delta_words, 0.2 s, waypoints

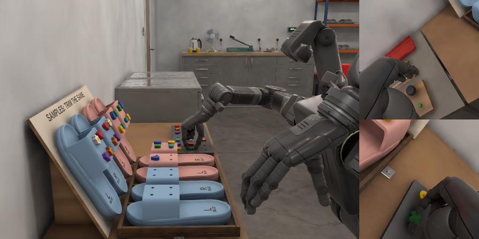R 46 417 1272, 0 100 0, -100 0 -7, 6, tips 15 32 124, 15 63 126, 6 44 68, -10 40 60, -21 39 54. L 163 247 493, 0 100 0, 100 0 2, 96, tips 15 12 123, 21 -106 124, 4 -106 125, -13 -107 122, -28 -104 102. Base. Camera 432, 0 24 97, 100 0 0

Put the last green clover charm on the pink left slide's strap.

R right 1 up 4 tipaway 0 close 6t501508498i502492498m500500497r500501498l500501499 L right 0 tipaway 0 B500500500
